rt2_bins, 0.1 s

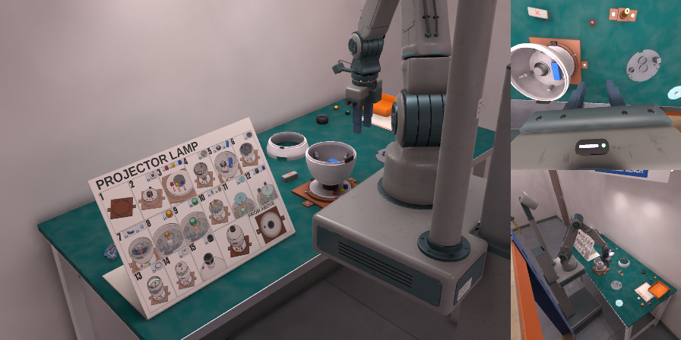R 357 -233 158, 0 1 -100, 4 -100 -1, 40. Base. Camera -414 937 790, 63 -61 -48, -72 -69 -5

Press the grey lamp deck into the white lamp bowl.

0 126 109 118 129 128 133 163 128 128 128
